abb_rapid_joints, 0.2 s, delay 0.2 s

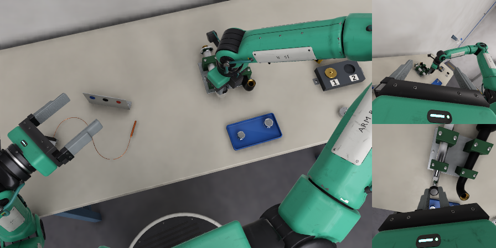R joints -46 131 26 116 -75 54 30, 505 -339 102, 0 0 -100, 28 -96 0, 23. L joints 38 12 -12 142 -117 79 27, 446 32 388, 42 -91 -9, -83 -42 36, 110. Torso joints 652. Camera 153 -76 963, 31 -13 -94, -38 -92 0
T_ROB_R: MoveAbsJ [-46.4,131.1,25.5,116.2,-74.6,53.8,30.0], vmax, fine, tool0;
T_ROB_R: g_MoveTo 22.6;
T_ROB_L: MoveAbsJ [38.0,12.1,-12.3,141.7,-117.2,78.7,26.9], vmax, fine, tool0;
T_ROB_L: g_MoveTo 110.0;
Set_torso [651.8];

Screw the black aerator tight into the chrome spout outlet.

T_ROB_R: MoveAbsJ [-44.0,134.9,20.7,116.1,-70.7,50.1,76.6], vmax, fine, tool0;
T_ROB_R: g_MoveTo 13.7;
T_ROB_L: MoveAbsJ [38.0,12.1,-12.4,141.7,-117.3,78.8,27.0], vmax, fine, tool0;
